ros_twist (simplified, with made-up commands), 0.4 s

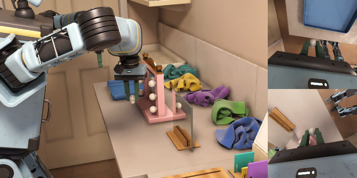R 399 -176 150, 1 0 -100, -91 42 -1, 22. L 345 377 143, 1 -1 -100, -7 -100 1, 22. Base. Camera 186 -1296 586, 18 92 -33, 97 -21 -6

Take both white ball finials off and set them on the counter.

right_twist: {linear: {x: -0.012, y: -0.009, z: -0.181}, angular: {x: 0.00, y: 0.01, z: -1.55}}
right_gripper: {position: 0.000}
left_twist: {linear: {x: -0.020, y: 0.031, z: -0.237}, angular: {x: 0.00, y: 0.00, z: 0.00}}
left_gripper: {position: 0.000}
cmd_vel: {linear: {x: 0.000, y: 0.000}, angular: {z: 0.000}}
